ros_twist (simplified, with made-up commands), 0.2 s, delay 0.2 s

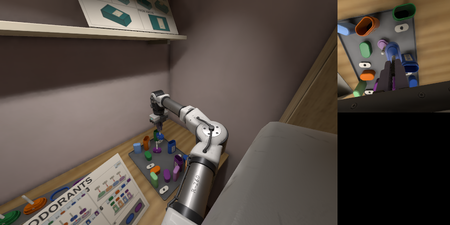R 699 -404 189, 1 0 -100, 7 -100 0, 7. Base. Head -42 31. Camera 237 -61 651, 64 -58 -51, -67 -74 0

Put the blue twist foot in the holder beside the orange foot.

twist: {linear: {x: 0.056, y: 0.279, z: -0.001}, angular: {x: 0.01, y: 0.03, z: 0.68}}
gripper: {position: 0.004}
cmd_vel: {linear: {x: 0.000, y: 0.000}, angular: {z: 0.00}}
head: {pan: 0.00, tilt: 0.00}
